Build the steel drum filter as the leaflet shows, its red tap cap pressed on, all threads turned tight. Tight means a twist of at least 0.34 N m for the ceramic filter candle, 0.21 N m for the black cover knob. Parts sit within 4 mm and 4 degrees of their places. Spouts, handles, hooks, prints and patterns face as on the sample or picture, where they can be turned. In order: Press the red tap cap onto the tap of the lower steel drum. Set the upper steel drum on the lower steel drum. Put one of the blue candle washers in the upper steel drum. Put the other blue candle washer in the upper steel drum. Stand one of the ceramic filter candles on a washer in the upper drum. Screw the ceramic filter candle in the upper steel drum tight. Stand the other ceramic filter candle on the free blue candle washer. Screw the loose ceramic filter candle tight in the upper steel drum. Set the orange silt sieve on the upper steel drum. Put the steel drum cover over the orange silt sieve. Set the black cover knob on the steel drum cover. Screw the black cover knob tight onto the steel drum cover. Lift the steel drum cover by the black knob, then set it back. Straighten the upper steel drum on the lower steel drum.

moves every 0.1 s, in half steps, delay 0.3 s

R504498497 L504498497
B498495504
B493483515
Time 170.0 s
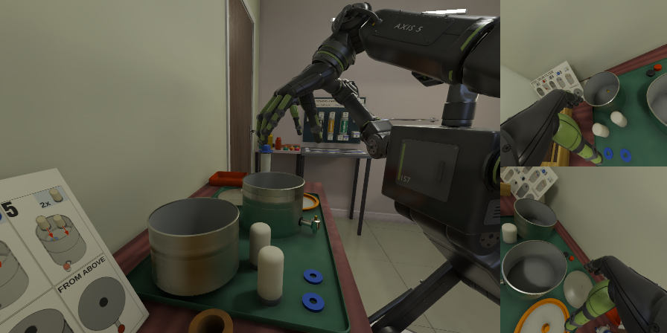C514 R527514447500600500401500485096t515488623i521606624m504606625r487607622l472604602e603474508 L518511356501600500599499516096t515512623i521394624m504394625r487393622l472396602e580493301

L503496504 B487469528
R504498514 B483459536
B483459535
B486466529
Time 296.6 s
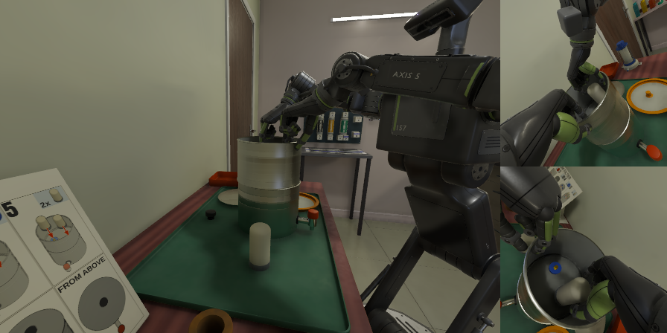C514 R516524427499600501406499466038t515510624i515583625m507544574r490540566l479539559e553476511 L528519396484597520561525425000t515463624i516443625m506457575r490459566l479461559e594493309

Lt501485494i503517493m500500498r500500498l500500499
L502500500t503474487i505529485m500500497r500500497l500500497
L502502500t504468483i506533481m500500497
L504502500m500500497r500500497
Lt504470484m500500497r500500497l501500498
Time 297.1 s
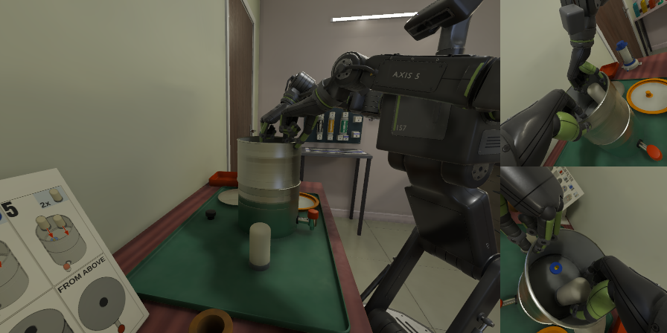C514 R516524426499600501406499465038t515510624i515583625m507544574r490540566l479539559e554476511 L528519396484597520561525425000t515459624i517445626m506457574r490459566l479461559e594493309

Lm500500497l501499498
Lm500500497r500500497l500500498
Lm500500497l500500498
R502500500t500506500i500495500 Lm500500497r499500497l500500498
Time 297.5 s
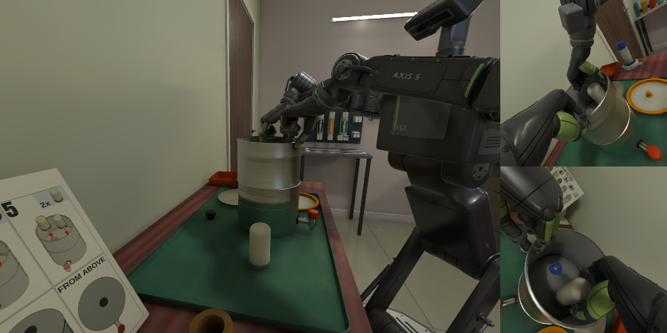C514 R516524426499600501406499465038t515510624i515583625m507544574r490540566l479539559e554476511 L528520396484597520561526425000t516458623i517446625m506456570r491459562l479460556e594493309

R500502498
R500504498500502500500t500506500i500495500 Lm500500497r500499498l500499498
Rt500504500i500495500
R502500500500510500500t500502500i500497500
R502500500500534500500t501507499i501493499m500500498r500500498l500501499 Lt504471484m500499498r499499499l500499499
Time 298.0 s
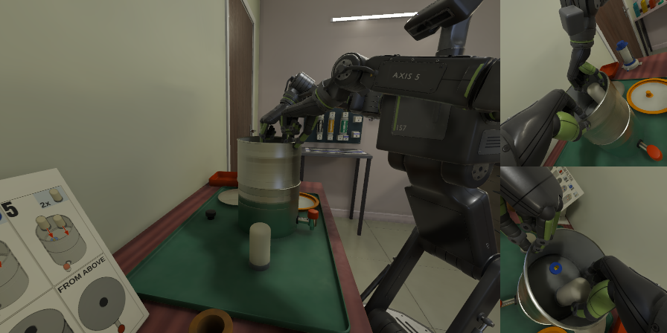C514 R516524426499600501406499465032t515515624i515579625m507544574r490540566l479539559e553477511 L528520396484597520561526425000t516458623i517446625m506456566r490460558l479460553e594493309

R502500498500562500500t501514498i501488498m500500497r500500497l500500497
R502500498500586500500t502516497i501485497m500500497l501500497e466484425
R502498498500602500500t503518497i502483497m500500497r500500497l501500497 Lr500499499
R502498498500608500500t504518497m500500497r500500497e471470401
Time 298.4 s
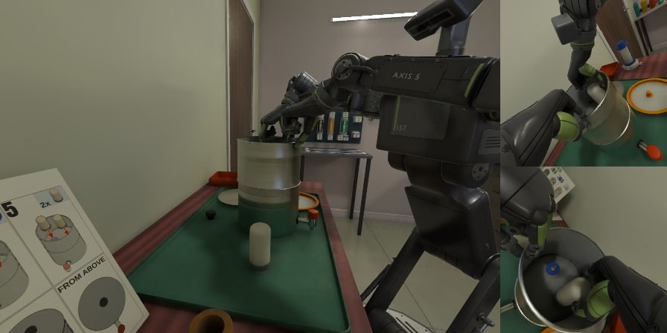C514 R516525427499600501402499482028t514516624i515575625m507544573r490540565l479539559e552476509 L528520396484597520561526425000t516457623i517446625m506456563r490458557l478459551e594494309

R504500498500604502500i502484497m500500497l500500498e486446402
R504498498502592502500t505517497m500500497r500500497l500500498e498436412
R502498500502570500500t503511499i500490499m500500499r500500499e504448432
R502498500500536500500t500502500i500497500m500500501r500500501l500500501e507466464 L502502500
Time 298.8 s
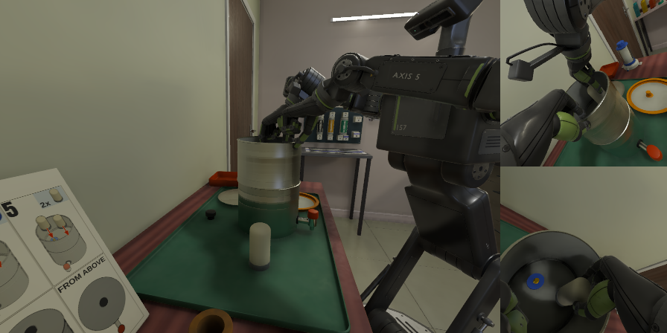C514 R516525426500600500415500553027t513517624i516575625m507544569r490540561l479539555e546472492 L528520396484597520561526425000t516457623i517446625m506455562r490458556l478458551e594493309

Rt499498500i500501500m500500502
Rt500496500i501503500e504486494
R502500502500490500500t500493500i500506500m500500501r500500501
R502498500500464500500t501493500i500507500m500500503r500500502l500500502e507490522
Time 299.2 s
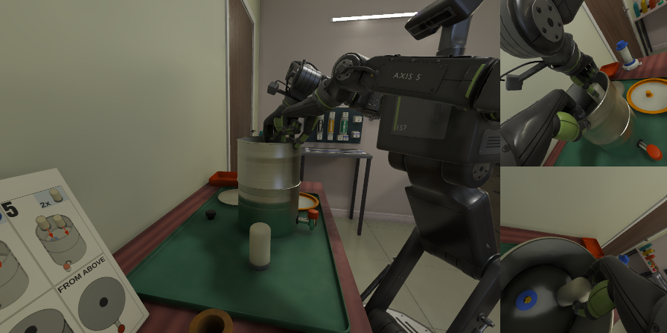C514 R516525426499600501443499582028t513517624i515576626m507544568r490540561l479539554e546461478 L528520395484597520561526425000t516457623i517446625m506455562r490457556l478458551e594493309

R500498502500438500500t502496500m500500504l500500503
R502498502500414500500t502499500r500500502l500500503
R502498502500400500500r500500502
R502496502500394500500m500500501r500500502l501500502
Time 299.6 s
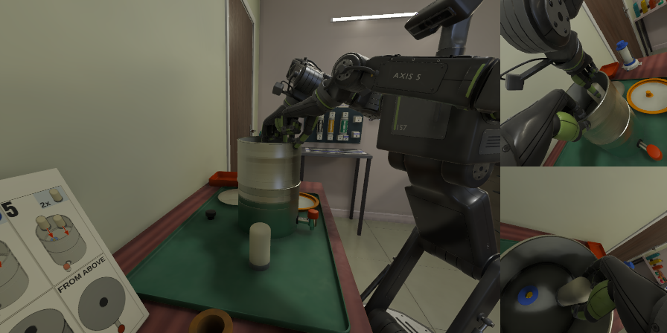C514 R516525426499600501429499571038t513510624i515582625m507544571r490540563l478539556e547459480 L528520395484597520561526425000t516457623i517446625m506455562r490457556l478458551e595493309

R500496500500398500500
R502498500500410500500r500500501e528524577
R502498500500430500500t500505500i500495500
R502498500498464500500
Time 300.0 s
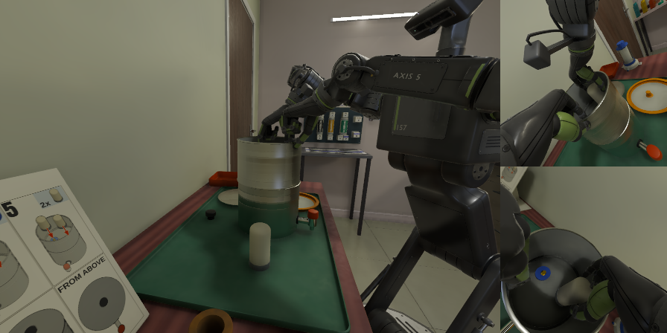C514 R516525426499600501400499505039t515510624i515584625m507544574r490540565l479539559e551461498 L528520396484597520561526425000t516457623i517446625m506455562r490457556l478458551e595493309

Rt500505500i499495500
R502500498500502500500t500504500i500495500
R502498500500512500500t500504500
R502498500500536500500i500497500
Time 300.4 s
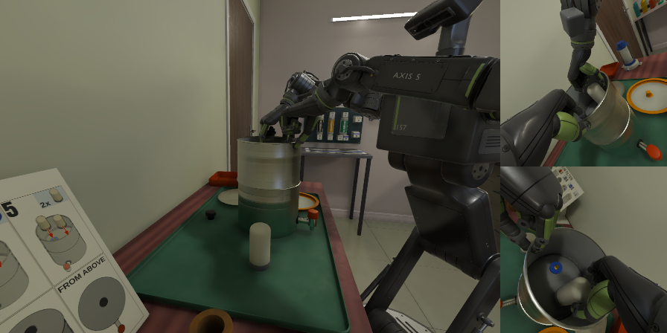C514 R516525426499600500406499465033t515514624i515580625m507544574r490540566l479539560e556465510 L528520396484597520561526425000t516457623i517446625m506455562r490457556l478458551e595493309

R502498500500562500500i500496499
R502498500500586500500t502509499i501489498m500500498r500501498l500500498e472474421
R502498498500600500500t503516498i502484497m500500497r500500497
R502498498500608500500t503517497i502484497m500500497l501500497e473480397
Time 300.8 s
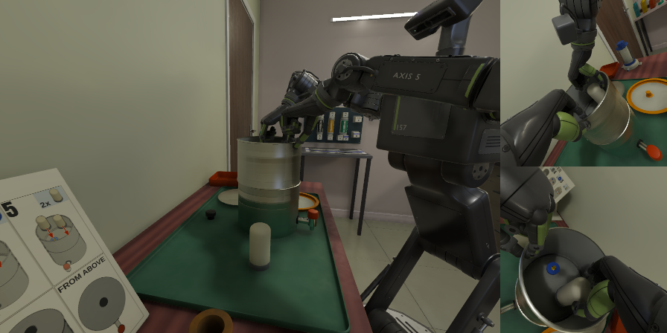C514 R516525426499600500402499483029t514516624i515576626m507544574r490540566l479539560e554465507 L528520396484597520561526425000t516457623i517446625m506455562r490457556l478458551e595493309

R504498498500604500500t503518497i501483497m500500497r500500497
R504498500502590500500t504518497m500500497r500500497l501500497e486494418
R502498500502570500500t504517497m500500497e496484436 Lt505472485i507533480r500499500
R502498500502538500500t503515498i501485497m500500497r500500497l500500498
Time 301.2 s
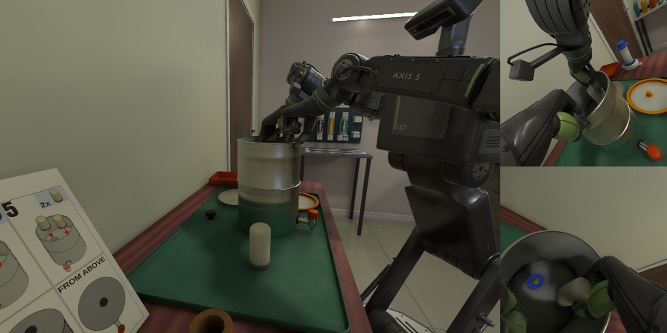C514 R516525426499600499415500553027t513517624i516574625m507544571r491540563l479539557e549460490 L528520396484597520561526425000t516457623i517446625m506455562r490457556l478458551e594493309

R502498500500512500500t503513498i501487498m500500497l500500498
Rt503511498i501489498m500500497r499501497l500500498
Rt503510499i501490499m500500497l500501498
Rt502509499i501491499
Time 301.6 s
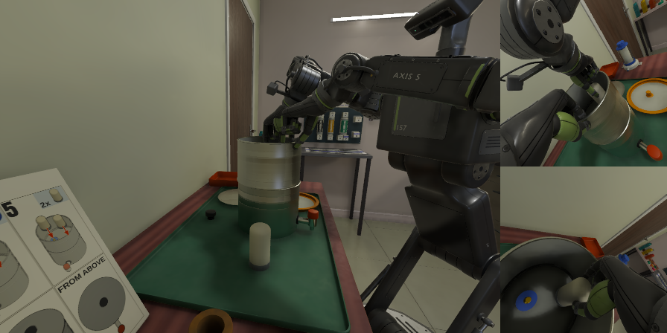C514 R516525426499600501444499583027t514517624i515575625m507544567r491540560l479539554e547458477 L528520395484597520561526425000t516457623i516446625m506455562r490457556l478458551e594493309

Rm500501498r500501499l500501499
Rt502508499i501492499l500501499
R500498502r500502499
Rt502507500i501493499
Rm500500501r500501500
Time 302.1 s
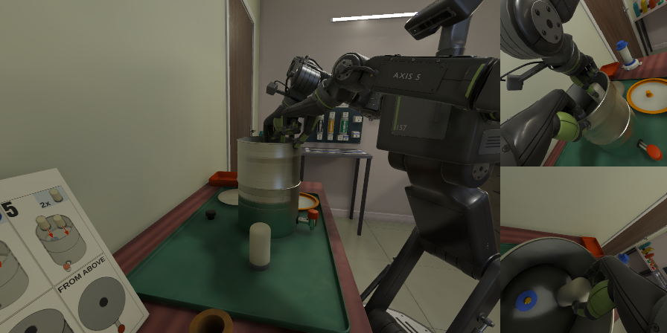C514 R516525426499600500444499583028t514517624i515575626m507544563r490541557l479541552e547458477 L528520396484597520561526425000t516457623i516446625m506455562r490457556l478458551e595493309

hold
Ri500494499r500500501l500500501
Rt501503500i500497500
R502498500500498500500t500499500i500501500m500500499r500500499l500500499
R502498500500496500500t500497500i500503500r500500499l500500499
R502498500500496502500t500495500i500505500
R502498500500478502500t500493500i500508500m500499504r500499502l500500501
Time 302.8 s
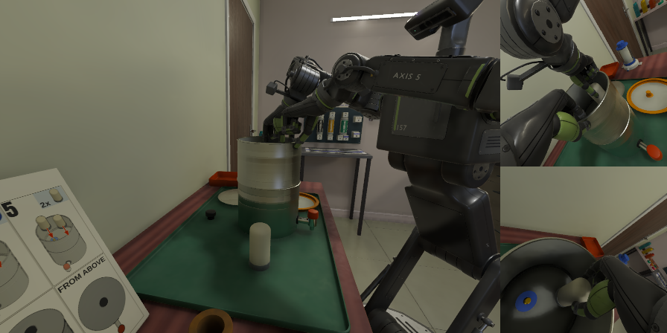C514 R516525426499600500444499583029t514515625i515575626m507545564r490542557l478541552e547458477 L528520396484597520561526425000t516457623i516446625m506455562r490457556l478458551e595493309

R502498502500452500500t500496500m500499506r500498506l501498505
R502498502500426500500t501499500m500500506l500499504e511494558
R502498502500406500500m500500506l500499502
R502498502500396500500m500500505r500500502l500500502
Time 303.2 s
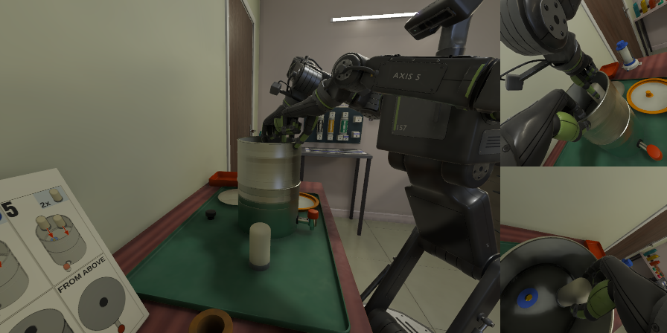C514 R516525426499600500434499575038t514510625i515582626m507544565r490541557l478541552e548457478 L528520395484597520561526425000t516457623i516446625m506455562r490457556l478458551e595493309

R502498502500394500500m500500504r500500502e528520597
R502498500500404500500r500500502
R502498500500418500500t500501500i501498500r500500503l501499503
R500498500500448502500t500499500
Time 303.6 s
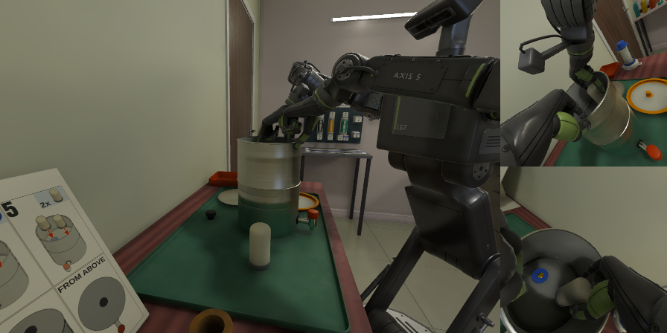C514 R516525426499600500401499514039t515510625i515584626m507544572r490540563l478540556e551458494 L528520396484597520561526425000t516458623i516446625m506455562r490457556l478458551e595493309

Rt500505500i501495500r500500501
R502498500500498500500t500506500i500495500r500500501
R504498498500502498500t500509500i500495500
R502498500500522500500t500503500i500495500
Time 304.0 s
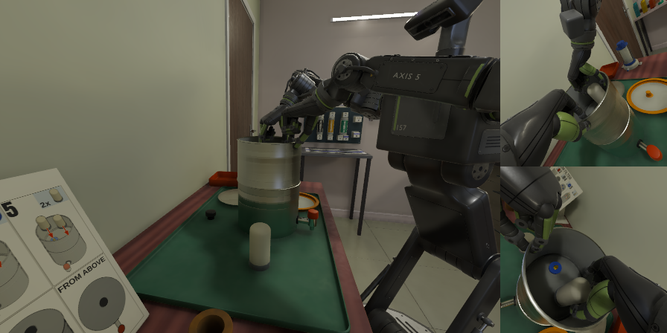C514 R515525426498600501406498465038t515510625i515582626m507544574r490540566l479539559e556463509 L528520396484597520561526425000t516458623i516446625m506455562r490457556l478458551e595494309

R502498500500550500500t500500499i500498500e485480458
R502498498500576500500t500506499i500493499m500500499r500500498l500501499
R502498498500596500500t502513498i501487498m500500497r500500497l501500497e472472411
R502498498500604500500t502516498i501485497
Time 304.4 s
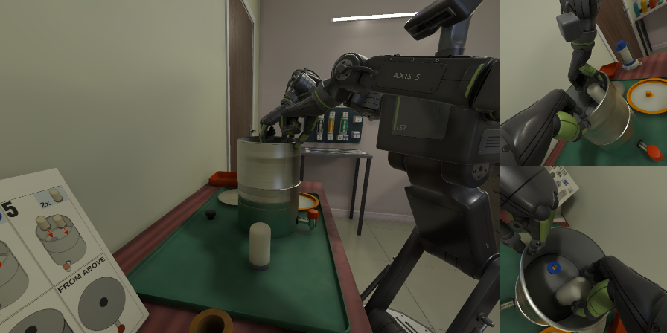C514 R515525427499600501403499476030t515515625i516576626m507544574r490540566l479539559e556463508 L528520396484597520561526425000t516458623i516446625m506455562r490457556l478458551e594494309

R502498498500606500500t503516498m500500497r500500497l501500497
R502498498500598502500t503519497i501484497m500500497r500500497e480498412
R502498500502584502500t504516498i501486498l500500498 Lt504472485
R502498500502554500500t502507499i501494499m500500499r499500500l501500500
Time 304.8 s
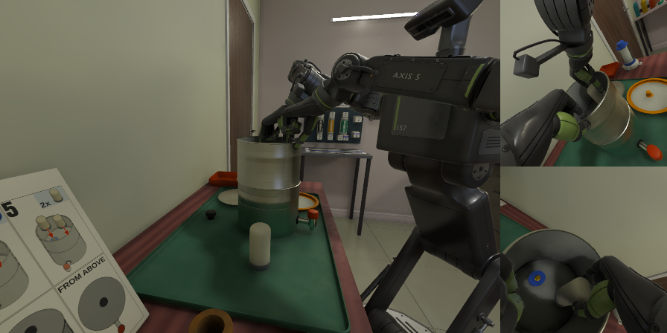C514 R516525426499600500410499544028t513516624i516574625m507544571r491540563l479539557e550458492 L528520396484597520561526425000t516458623i516446625m506455562r490457556l478458551e594494309

R502498500t500499500i501500500m500500502r500500502l500500501
Rt500497500i500502500
R502498502500498500500t501495500i500504500
R502498500500478500500t502493500i500509500m500500502r500500501l500500502
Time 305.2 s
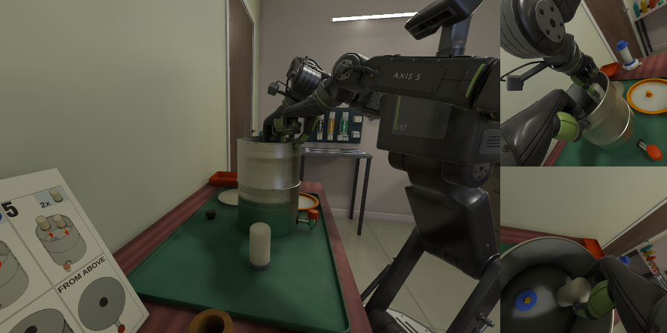C514 R516525426499600501443499582028t512516624i515574626m507544569r490540561l480539555e547458477 L528520396484597520561526425000t516458623i516446625m506455562r490457556l478458551e594493309

R502498500500450500500t502496500m500500503r500500502e509492534
R502498502500426500500i500505500
R502498502500406500500t501501500l500500502
R502498502500396500500m500500501r499500501e522510593
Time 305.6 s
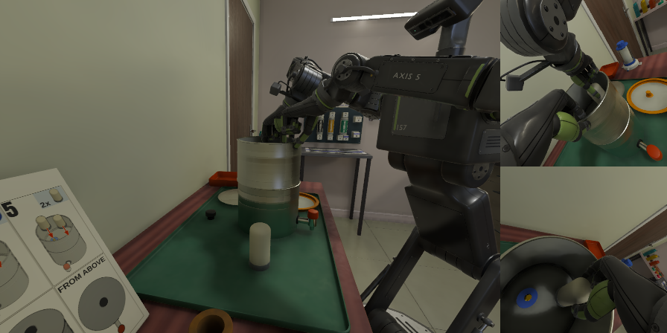C514 R516525426499600501434499575038t513510624i515581626m507544571r491540563l479539557e547458478 L528520396484597520561526425000t516458623i516446625m506455562r490457556l478458551e595493309

R502496500500394500500
R502496500500404500500t501500500
R502498500500418500500t501502500i500498500e524526569
R500500500500448500500t500505500i499496500
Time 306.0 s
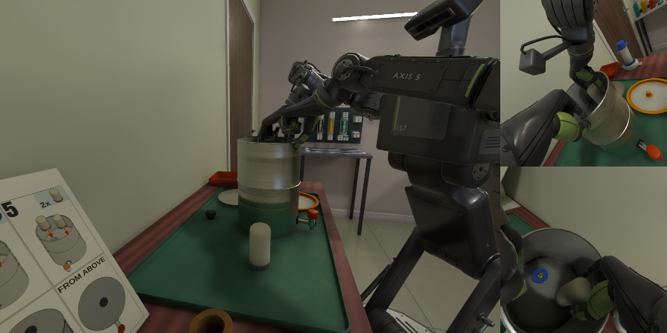C514 R516525426499600501401499514039t514510624i515584626m507544574r490540565l479539559e551458494 L528520396484597520561526425000t516458623i516446625m506455562r490457556l478458551e594494309

Rt500505500i500495500
R502500500t500504500i500495500
R502498500498504500500t500504500i500495500
R502498500498522500500i500496500
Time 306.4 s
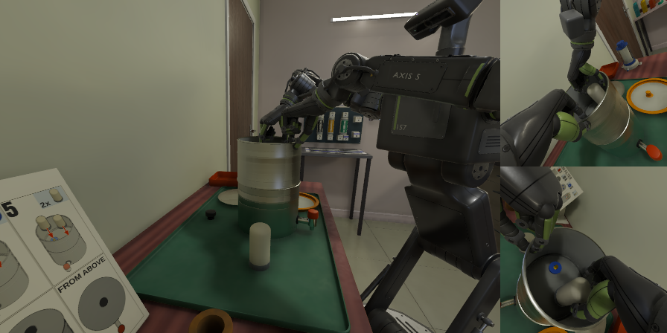C514 R515525426498600501406499465035t515513624i515581626m507544574r490540566l479539559e556463509 L528520396484597520561526425000t516458623i516446625m506455562r490457556l478458551e595493309

R504498500500548500500t500501500i500498500
R504498498500576500500t501506499i501494499m500500499r500501499l500500499e476474431
R502498498500596500500t502513498i501487497m500500497r500500497l501500497
R502498500500604500500t502516498i501484497e473476401
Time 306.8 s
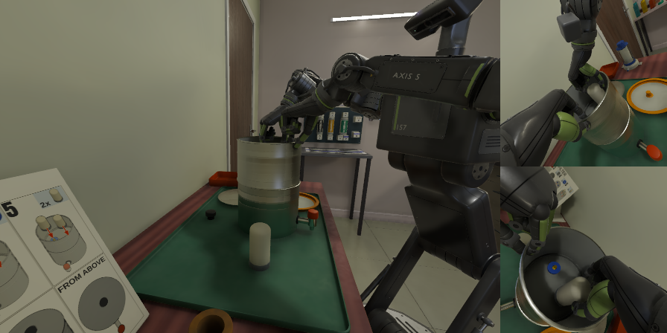C514 R515525427499600500403499476030t514516624i515576626m507544574r490540566l479539559e556463508 L528520396484597520561526425000t516458623i516446625m506455562r490457556l478458551e595493309

R502498500500606500500t503516498m500500497r500500497
R502496500502598500500t503518497i501483497m500500497r500500497l501500497
R502496500502582500500t503517497i501485497m500500497
R502498500500554500500t503515498i501487498m500500497r500500497
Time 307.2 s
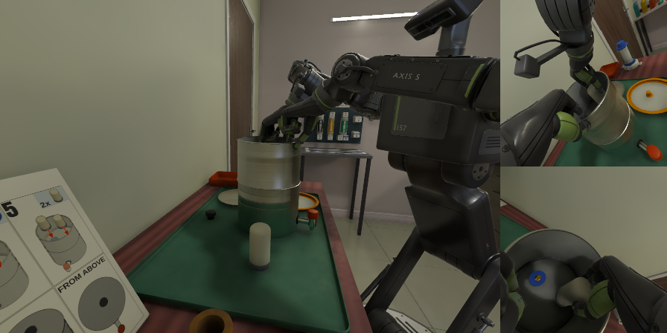C514 R516525426499600499410499544028t514516624i515574625m507544571r490540563l479539557e550458492 L528520396484597520561526425000t516458623i516446625m506455562r490457556l478458551e594494309

Rt503513498i502489498m500500497r500501497l500500498
Rt503511499i502490499m500500497
Rt503510499i501491499m500500497r500501498l500501498
Rt502509499i500492499
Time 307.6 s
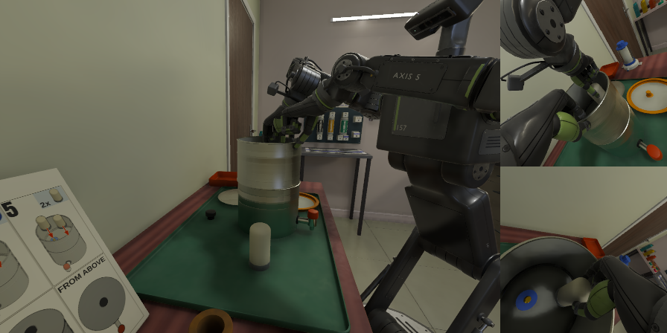C514 R516525426499600500444499583027t514517624i514574625m507544568r490540560l479539554e547459478 L528520395484597520561526425000t516458623i516446625m506455562r490457556l478458551e594493309

Rt501504500i500496500m500500499l501500500
Rt500499500i501500500m500500502r500500501l500499501
R502498500500498500500t500498500i501502500
R502498500500496500500t500496500i500504500
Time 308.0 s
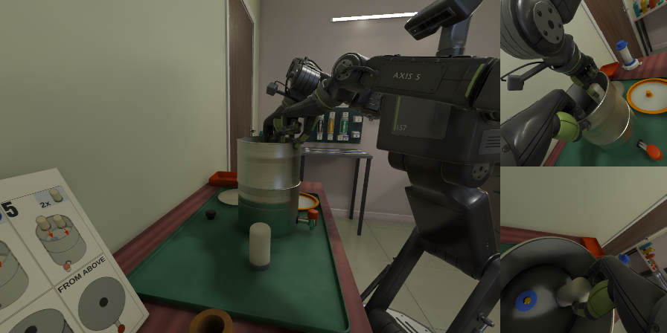C514 R516525426499600500443499582028t514516624i515575626m507544564r490541557l479540552e547459477 L528520396484597520561526425000t516458623i516446625m506455562r490457556l478458551e595493309

R502498500500478500500t501493500i500509500m500500503r500500502l500500502
R502498502500452500500t501495500i500507500m500499505r500498503l500500503e509490532
R502498502500426500500t501498500m500500506r500500506 Lt503472486i507533480
R502498502500406500500m500500505
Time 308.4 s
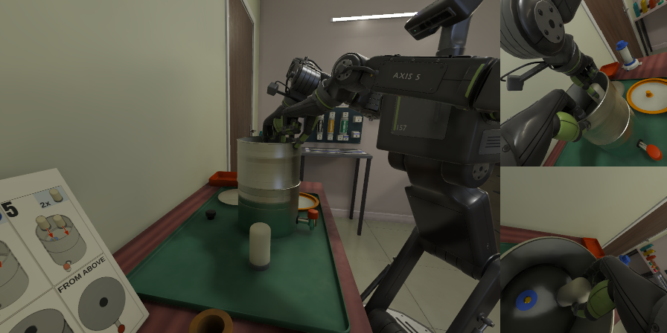C514 R516525426499600500441499580033t514513624i515578626m507544566r490540558l478539553e547459477 L528520396484597520561526425000t516458623i516446625m506455562r490457556l478458551e595493309

R502498502500396500500l501500502e522510593
R502498502500394500500r500500502
R502496500500404500500
R502498500500418502500t500502500i500499500m500500501l500500502e526524567 L502502500
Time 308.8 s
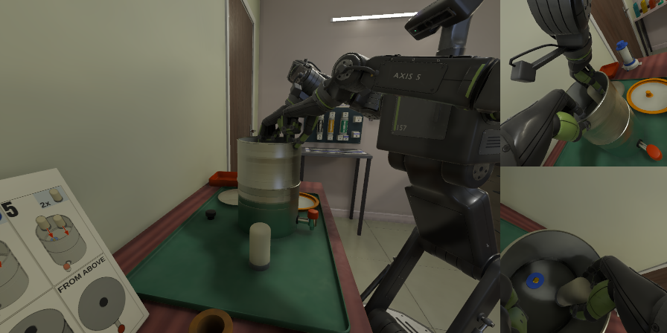C514 R516525426499600500406499533039t515510624i515584626m507544573r490540564l478539556e549458489 L528520396484597520561526425000t516458623i516446625m506455562r490457556l478458551e594494309

R502498500500448502500t500505500i500491500l500500502
R502498500
Rt500504500i500496500
R502498498498504498500t500504500i500497500
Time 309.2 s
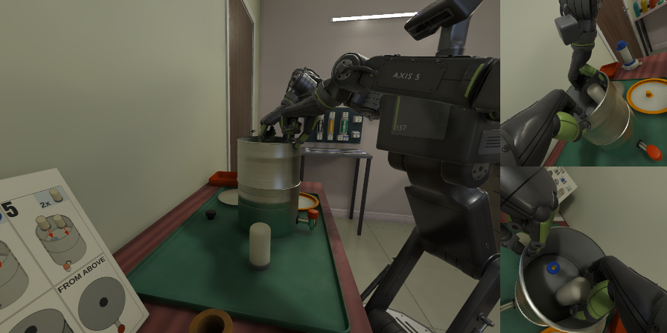C514 R515525426498600501405498468038t515511624i515583626m507544574r490540566l479539558e555462507 L528520396484597520561526425000t516458623i517446625m506455562r490457556l478458551e595494309

R502498500498524500500i500499500
R502498500500550500500t500504500
R502500498500574500500t501504500i500494499m500500499
R502498498500594500500t503511499i501487498m500500497r500501498l500501498e470474411
